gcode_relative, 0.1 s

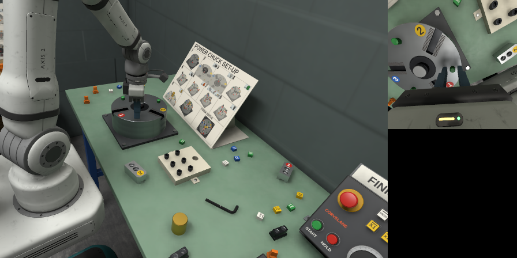R 391 143 974, 0 0 -100, -50 -86 0, 25. Base. Camera 29 -556 1474, 55 60 -58, 79 -61 12

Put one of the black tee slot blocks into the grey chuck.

G91 G1 X-5.4 Y-17.4 Z4.0 A0.5 B0.1 C0.5 S30.9
